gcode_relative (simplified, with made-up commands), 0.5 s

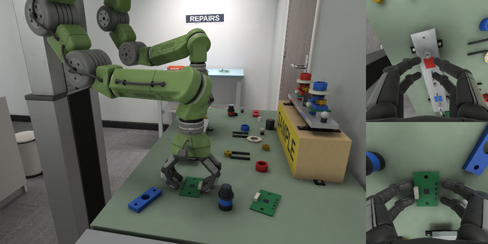R 421 -288 5, 0 0 -100, -100 1 0, 55, tips 18 -36 135, 18 35 135, -18 35 135, -18 -35 135. L 376 96 91, 1 0 -100, 97 -26 0, 24, tips 18 20 146, 18 -20 147, -18 -19 146, -18 19 146. Base. Camera 520 -832 366, -20 92 -33, 98 21 -2

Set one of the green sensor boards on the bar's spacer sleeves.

T1 G91 G1 X-0.3 Y-0.2 Z-6.9 A0.0 B0.0 C0.0 S41.0
T1 M100 (thumb) 0.0 5.3 -3.2
T1 M100 (index) 0.0 -6.8 -2.2
T1 M100 (middle) 0.0 -5.9 -2.7
T1 M100 (ring) 0.0 5.8 -2.6
